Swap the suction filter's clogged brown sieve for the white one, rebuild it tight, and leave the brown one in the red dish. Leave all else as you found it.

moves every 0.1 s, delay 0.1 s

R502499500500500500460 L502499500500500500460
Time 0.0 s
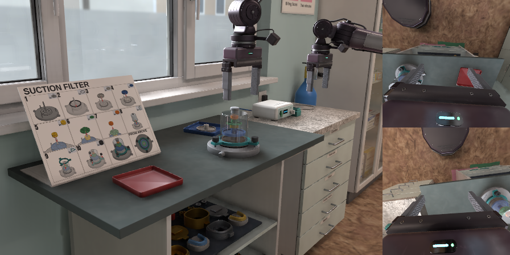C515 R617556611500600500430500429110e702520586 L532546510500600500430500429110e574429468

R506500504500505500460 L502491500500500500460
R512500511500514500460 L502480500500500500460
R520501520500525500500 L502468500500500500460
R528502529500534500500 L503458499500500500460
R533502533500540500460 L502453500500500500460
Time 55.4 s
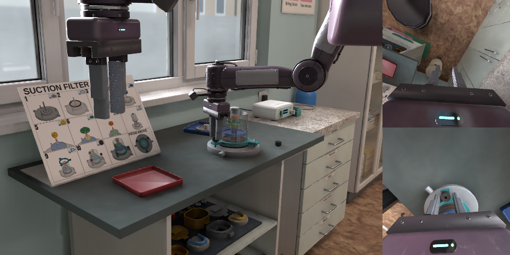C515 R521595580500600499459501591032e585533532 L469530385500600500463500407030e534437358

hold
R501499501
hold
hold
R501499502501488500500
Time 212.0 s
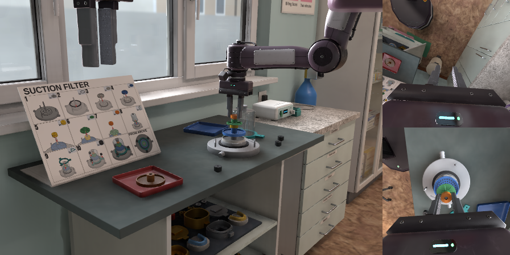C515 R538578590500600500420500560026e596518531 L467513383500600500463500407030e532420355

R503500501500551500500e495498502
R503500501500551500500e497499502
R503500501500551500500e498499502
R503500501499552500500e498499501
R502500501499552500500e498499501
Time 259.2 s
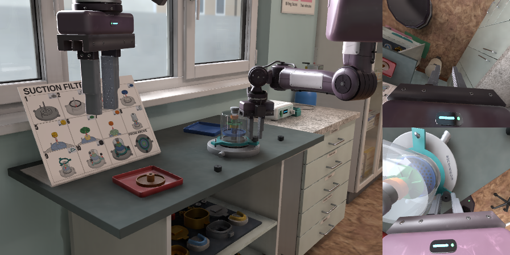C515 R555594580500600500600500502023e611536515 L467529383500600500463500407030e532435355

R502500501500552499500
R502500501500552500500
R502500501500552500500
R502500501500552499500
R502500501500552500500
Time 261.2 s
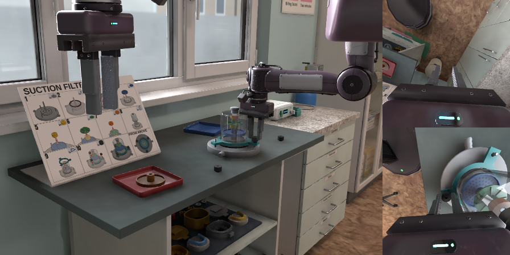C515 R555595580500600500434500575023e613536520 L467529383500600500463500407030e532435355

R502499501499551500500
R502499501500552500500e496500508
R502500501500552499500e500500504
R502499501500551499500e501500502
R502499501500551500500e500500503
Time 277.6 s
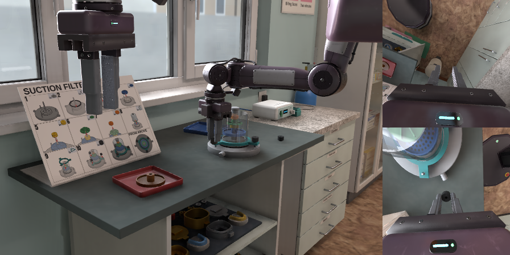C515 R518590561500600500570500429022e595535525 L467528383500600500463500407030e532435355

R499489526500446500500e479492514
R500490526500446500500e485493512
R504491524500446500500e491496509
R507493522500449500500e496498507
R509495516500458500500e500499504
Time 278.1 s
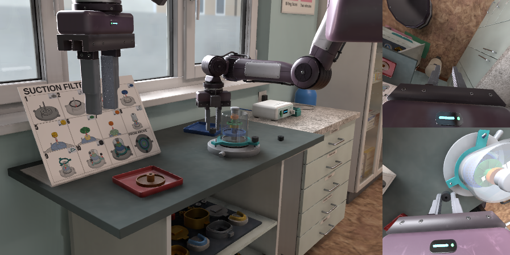C515 R518585575500600500597500525022e586531531 L467528383500600500463500407030e532436355

R510498510500470500500e503500502
R507499505500484501500
hold
hold
hold
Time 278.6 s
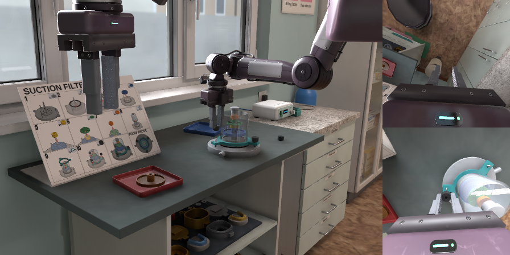C515 R521584579500600500581500559022e586531531 L467529383500600500463500407030e532435355

R501500500500500500500
hold
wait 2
R501508501
R501518502
R502518502
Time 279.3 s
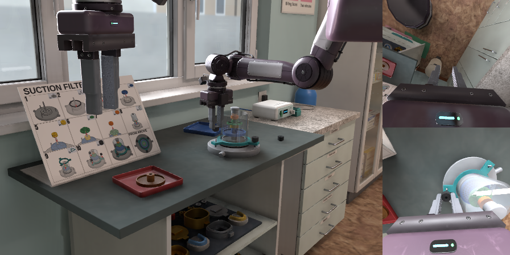C515 R521586579500600500581500559022e587532533 L467528383500600500463500407030e532435355

R502514502
R502510501
R502507500
R502508499
hold
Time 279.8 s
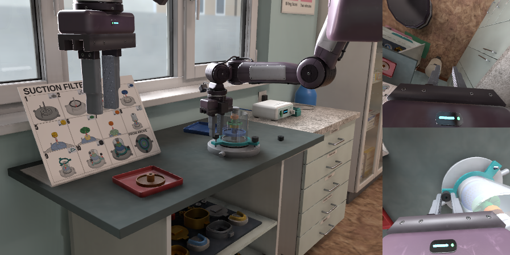C515 R521592580500600500581500559022e592531539 L467528383500600500463500407030e532435355

hold
R502498499
R501489498499501500500
R496485498500506500500
R493489493500513500500
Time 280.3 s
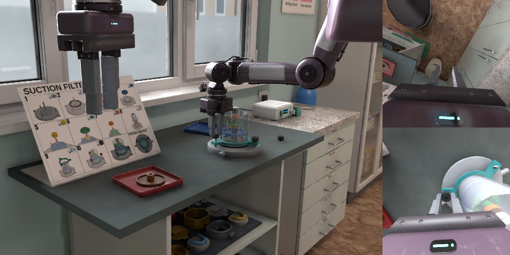C515 R520590580500600500582500557022e589532536 L467528384500600500463500407030e532435355

R492496486500524500500
R492502479500533500500
R497507470500542500500
R503510463500549500500
R506511460501551500500
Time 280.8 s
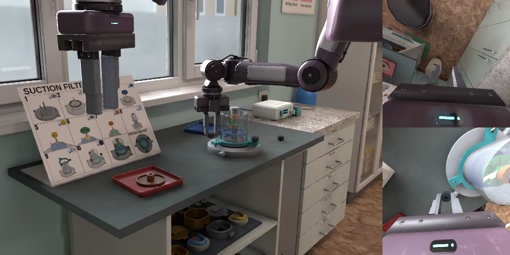C515 R516590570500600500600500509022e591533530 L467528383500600500463500407030e532435355

R506511459500551500500
R506511459500552500500
R506512460500551500500
R506512464500546500500
R505511469499540500500
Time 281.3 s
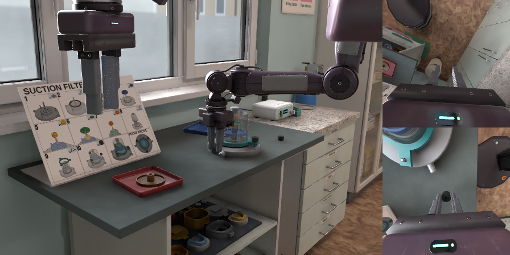C515 R519597545500600500555500416022e607536522 L467528383500600500463500407030e532435355

R504512480499527500500
R502514490500514500500
R501515497
R501514500500501501500
R502508501
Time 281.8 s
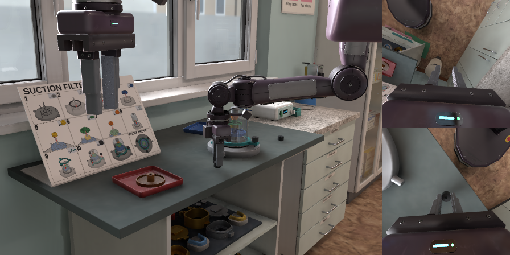C515 R520605537500600500522500402022e608536521 L467528383500600500463500407030e532435355

R502502500
hold
hold
R501500501500500500515
R501500501500500500514
hold
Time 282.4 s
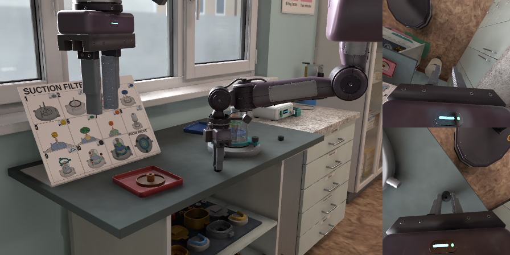C515 R520606537500600500522500402022e608536521 L467528383500600500463500407030e532435355

hold
hold
hold
R501498500
R501491500
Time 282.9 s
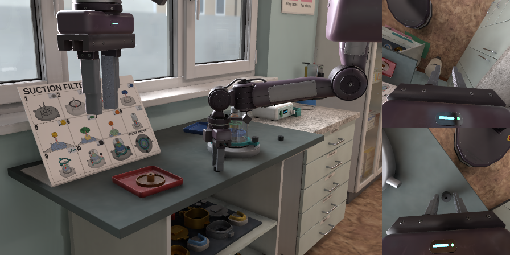C515 R520606537500600500522500402036e608536521 L467528383500600500463500407030e532435355

R501484501
R501482501
R501484500
R501490500
hold
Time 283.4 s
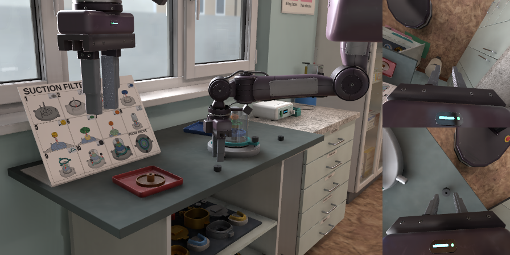C515 R520598537500600500522500402036e609536520 L467528383500600500463500407030e532435355

hold
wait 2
R501503500500506500500
R501507500500513500500
R502510501500516500500
R502512501500515500500
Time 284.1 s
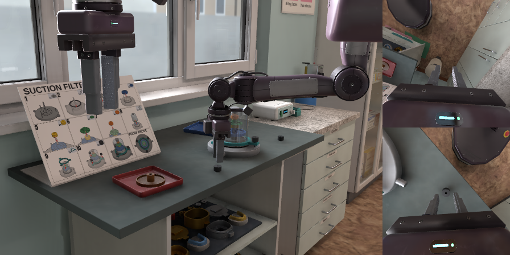C515 R520600536500600500509500400036e609536520 L467528383500600500463500407030e532435355

R502512500500509500500
R501511500
R501507501
hold
hold
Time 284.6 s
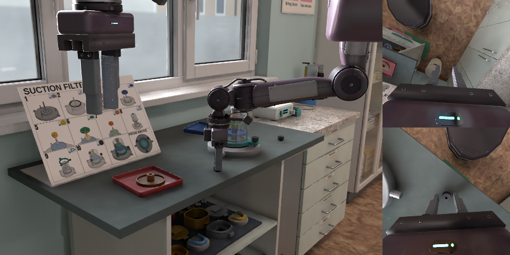C515 R520606537500600500498500400036e608536520 L467528383500600500463500407030e532435355

hold
R502499500500500500476
R501499500
hold
hold
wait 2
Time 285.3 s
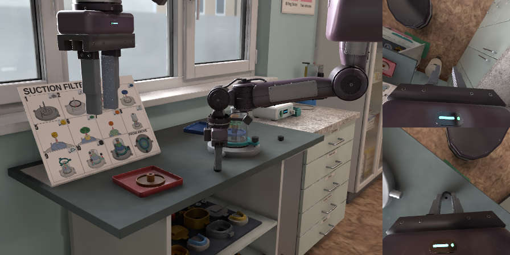C515 R520606537500600500498500400024e608536520 L467528383500600500463500407030e532435355

hold
hold
R501493501500499500500
R501486503500495500500
R500486510500483501500
R500488517500469500500
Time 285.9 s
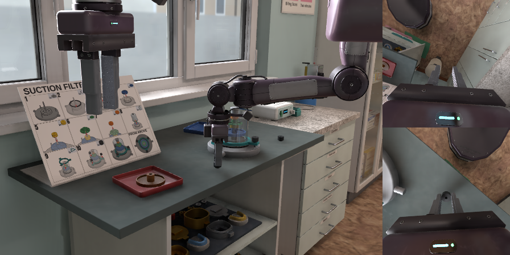C515 R520602537500600500505500400023e609536521 L467528383500600500463500407030e532435355

R499488523500458500500
R498488527499450500500
R498488528499448500500
R499487528500447500500
R499487528500447500500
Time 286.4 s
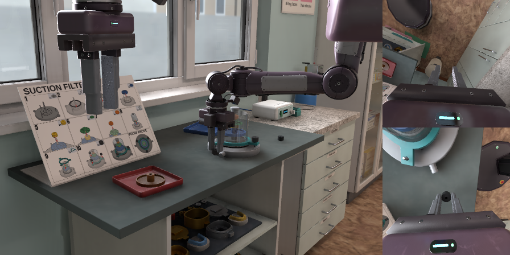C515 R519596551500600500581500441023e604536523 L467528383500600500463500407030e532435355

R499488528500447500500
R498487528500447500500
R498487529500447500500
R498488528500447500500
R500488528500447500500e478492514
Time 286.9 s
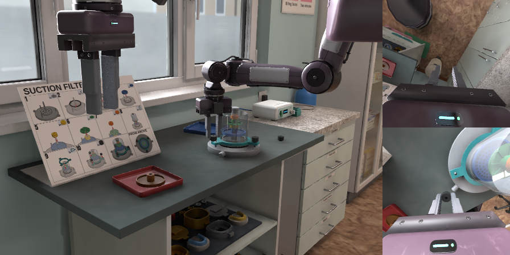C515 R518589567500600500592500539023e592534528 L467528383500600500463500407030e532435355

R503489526499447500500e485494510
R507491522499449500500e493496506
R510494516500459501500e499499504
R510497511501472501500e500500503
R507499506500485500500e499500503
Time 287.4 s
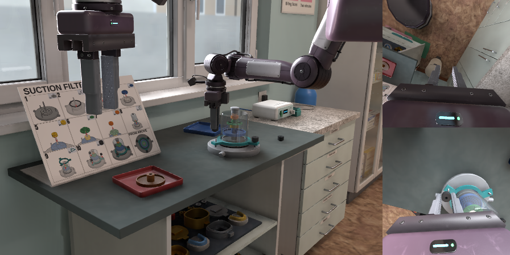C515 R520585579500600500527500596023e586531532 L467528383500600500463500407030e532435355

hold
hold
hold
R502499500500500500500
hold
hold
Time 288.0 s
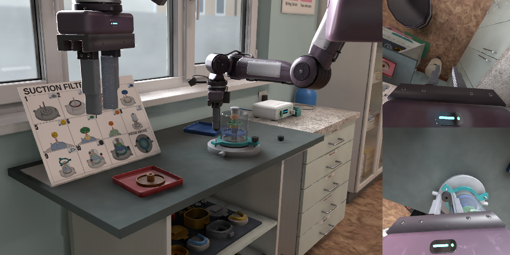C515 R521584580500600500519500598023e585531532 L467528383500600500463500407030e532435355

hold
R500509501
R500518501
R502519501500500501500
R502514500
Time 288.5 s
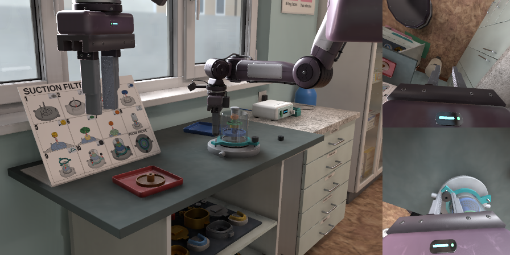C515 R521591580500600500519500598023e590531538 L467529383500600500463500407030e532435355

R502510500
R502508500
hold
R502501501
hold
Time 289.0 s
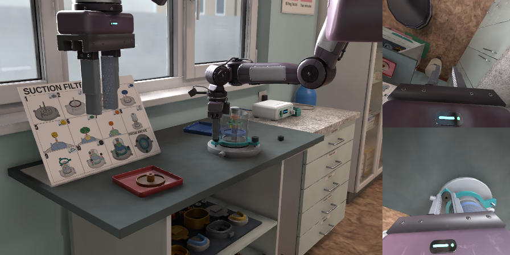C515 R521594580500600500519500598023e592531540 L467529383500600500463500407030e532435355

hold
R502501501500522499500
R501501501500544499500
R501501501500551500500
R502501501500551500500
R502501501500552500500
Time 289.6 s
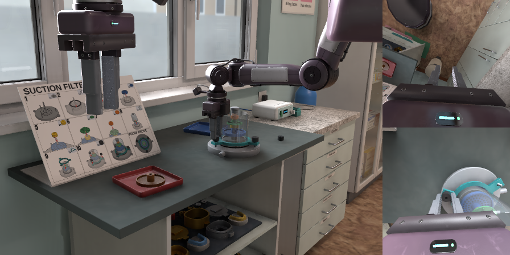C515 R521594580500600500566500576023e593533537 L467528383500600500463500407030e532435355

R502501501500552500500
R502501501500552500500
R501501501500552500500
R501501501500552500500
R501501501500552500500
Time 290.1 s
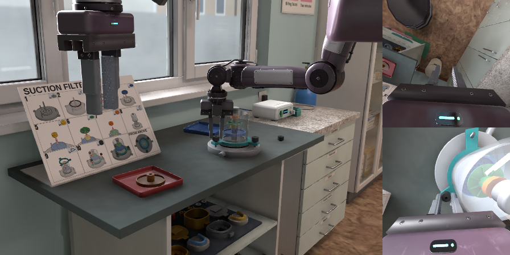C515 R521594580500600501599500487023e596534532 L467528383500600500463500407030e532435355

R501501501499552500500
R502501501499552500500
R502501501500552500500
R502501501500552500500
R502501501500552500500
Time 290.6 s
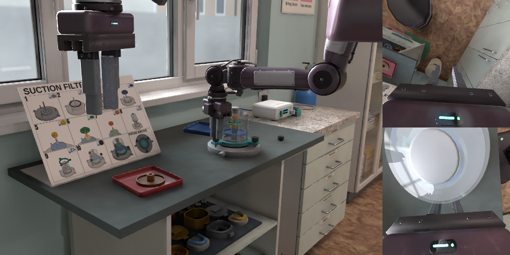C515 R521594580500600500534500406023e597535529 L467529383500600500463500407030e532435355

R502501501500552500500
R502501501500552500500
R502501501500552500500
R502501501500552500500e487497501
R502501501500552500500
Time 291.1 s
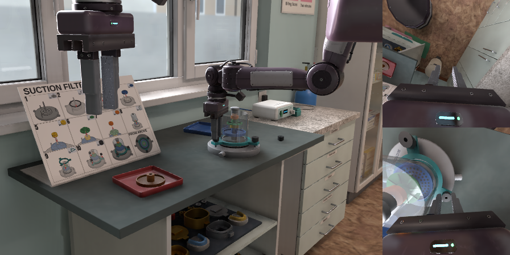C515 R521594579500600500448500414023e595534529 L467529383500600500463500407030e532435355

R502501501500552500500
R502501501500552500500
R502501501500552500500
R502501501500552500500
R502501501500552500500
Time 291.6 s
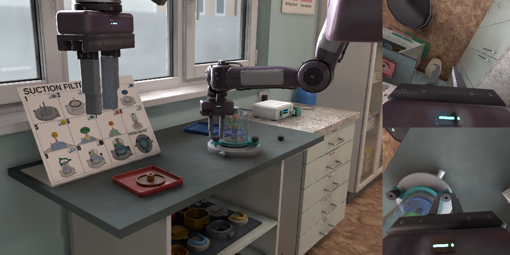C515 R521594579500600500400500496023e588532529 L467529383500600500463500407030e532435355

R502501501500548500500e484494496
R502501501500530500500
hold
hold
R503501501500501500515
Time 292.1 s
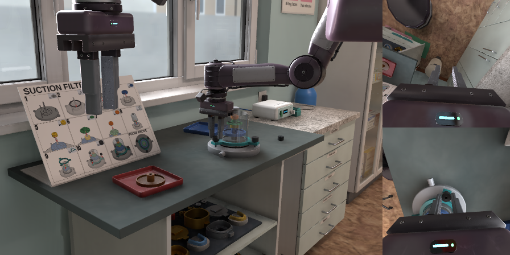C515 R521594580500600500419500558023e582530529 L467529383500600500463500407030e532435355

R503501501500501500509
hold
hold
R501500500
hold
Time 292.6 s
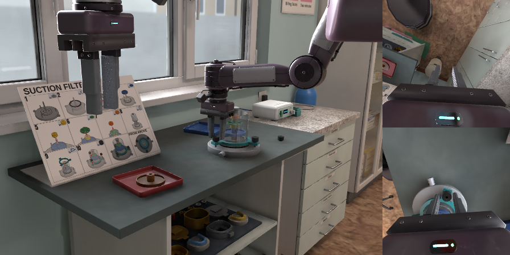C515 R522595580500600500419500559032e582530528 L467528383500600500463500407030e532435355

R500498500500496501500
R499495500500476501500
R499492499500454500500
R500493499499445500500
R500496500499444500500
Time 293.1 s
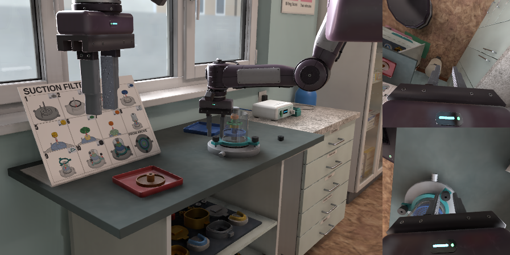C515 R520592579500600500401500514032e586532530 L467529383500600500463500407030e532435355

R500498500500444501500
R500499499500444501500
R501499499500445500500
R501500501500445500500
R501500501499444501500
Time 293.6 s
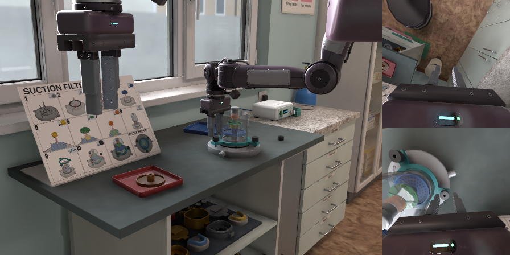C515 R520591579501600500442501419032e594534530 L467529383500600500463500407030e532435355

R501500500499444501500
R501499501500444501500
R501499501500444500500
R501500500500444500500
R501500500500445501500
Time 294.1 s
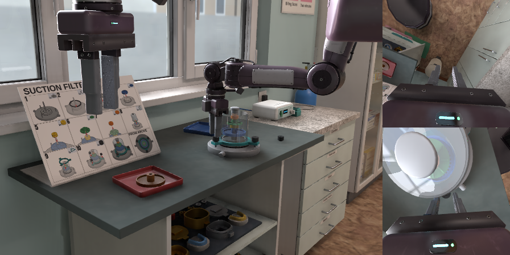C515 R520591579501600500555500416032e596534530 L467528383500600500463500407030e532435355

R502500501500445501500
R501499501500444500500
R501499500500444500500
R501499500499444500500
R501499501499444500500
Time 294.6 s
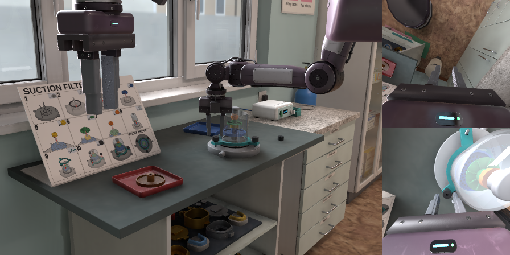C515 R520591579500600500600500510032e594534532 L467528383500600500463500407030e532435355

R501500501500444500500
R502501501500445501500e495497509
R503502501499445500500
R504505502500444500500
R503506503500448501500
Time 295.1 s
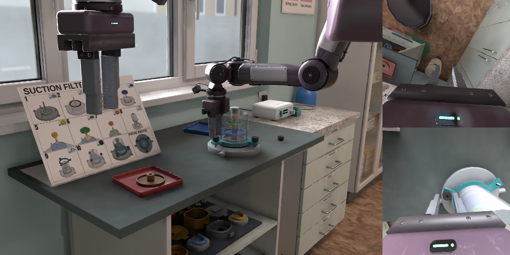C515 R521592579500600501547499588032e592532536 L467528383500600500463500407030e532435355

R503505501499468500500
hold
hold
hold
hold
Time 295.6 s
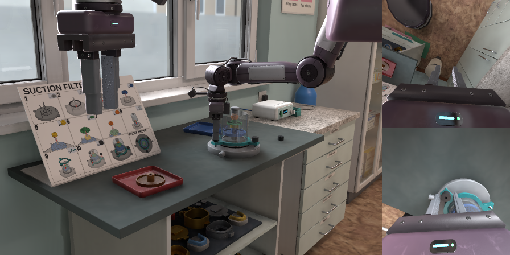C515 R521594580500600500510500600032e592531542 L467528383500600500463500407030e532435355

R502500501500500500480
hold
hold
R501499500
hold
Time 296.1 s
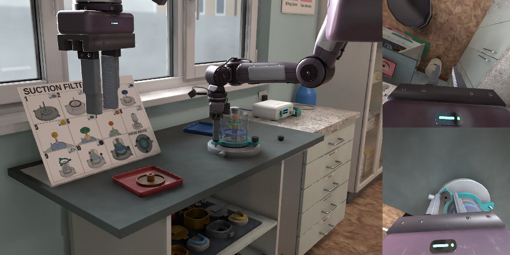C515 R521594580500600500510500600026e592531542 L467528383500600500463500407030e532435355

hold
R501499501500504500500
R501499501500523500500
R501499501500542500500e504505485
R501499501500550500500
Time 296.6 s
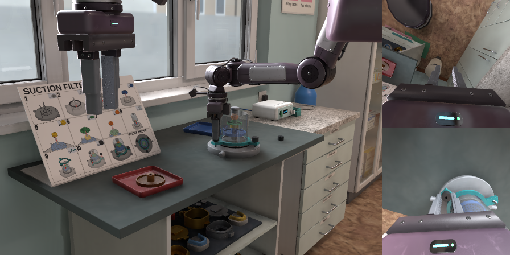C515 R521594580500600500542500591024e593532539 L467528383500600500463500407030e532435355

R501499502500552500500
R501499502500552500500
R501499502501552500500
R501499502501552500500
R501499502500552500500
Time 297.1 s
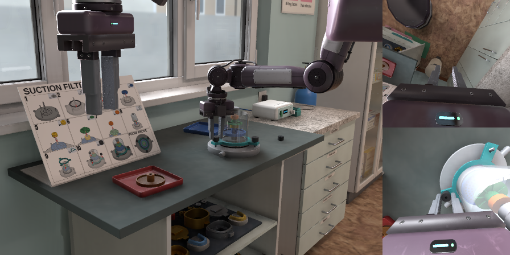C515 R521594579500600500598500522024e595533533 L467529383500600500463500407030e532435355

R502499502500551500500
R502499502500551499500
R502499502500552499500
R502499502500552499500
R502499502500552499500
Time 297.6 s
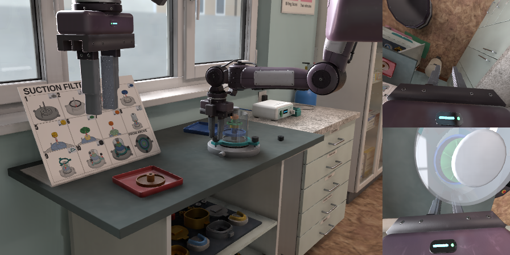C515 R521594579500600500571500429024e596534530 L467529383500600500463500407030e532435355

R502499502500552499500
R502499501500551499500
R502499501500551499500
R502499501500552500500
R502499501500552500500
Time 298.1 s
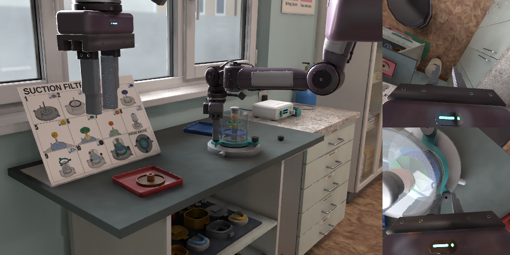C515 R521594580500600500468500405024e595534529 L467528383500600500463500407030e532435355

R502499501500551500500
R502499501500551500500
R502499501500552500500e484496503
R502499501500552500500
R502499501499551500500
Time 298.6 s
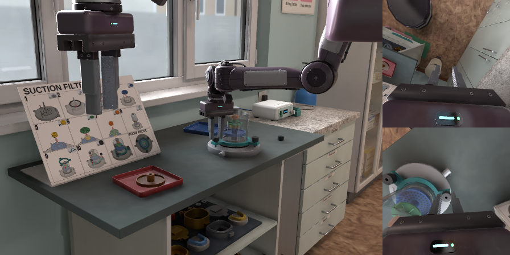C515 R521595580500600500403500476024e589533529 L467529383500600500463500407030e532436355

R502499501499551500500
R502499501500551500500
R502499500500548500500e484494498
R502499500500529500500
R502499500500509500500
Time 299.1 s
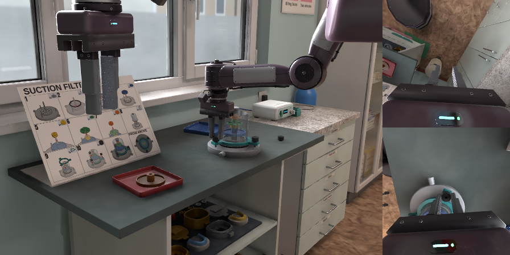C515 R521595580500600500417500556024e583531528 L467529383500600500463500407030e532436355

hold
hold
R502499501500499500514
R502499500500499500508
hold
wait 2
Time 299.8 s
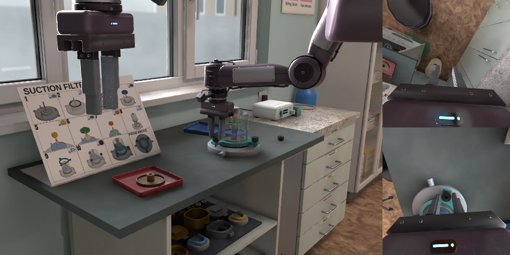C515 R521594580500600500419500559035e582530528 L467529383500600500463500407030e532436355

hold
hold
hold
R500497501500487500500
R499493500500464500500
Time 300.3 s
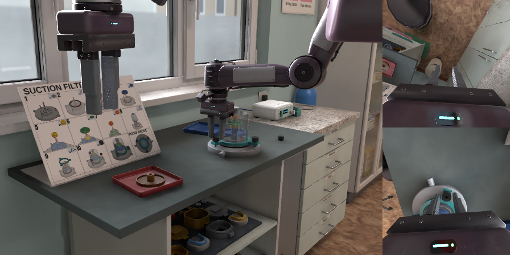C515 R521594580500600500419500558032e582530528 L467529383500600500463500407030e532436355

R500492500500449500500
R500495499500444500500
R500497499499444500500
R500498499499444501500
R500499500500444501500
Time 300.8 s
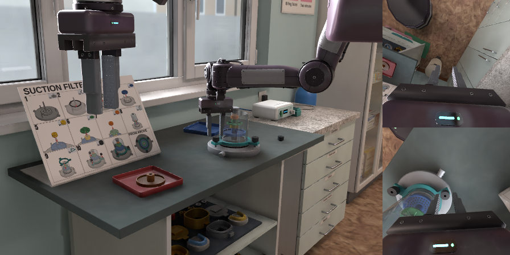C515 R520592579501600500408501461032e592533531 L467528383500600500463500407030e532436355

R501500500500445501500
R502500501500445500500
R501500500500444500500
R501499501500444501500
R501499501499444501500
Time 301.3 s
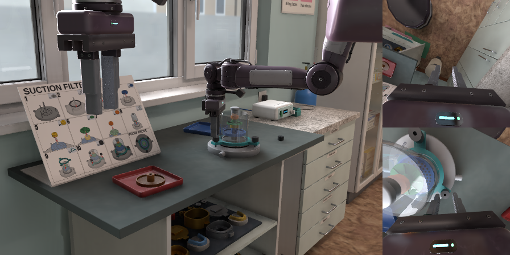C515 R520592579501600500492500400032e596534530 L467528383500600500463500407030e532436355

R501500500499444500500
R501500500500445500500
R501500501500445501500
R501500501500444501500
R501499500500444500500
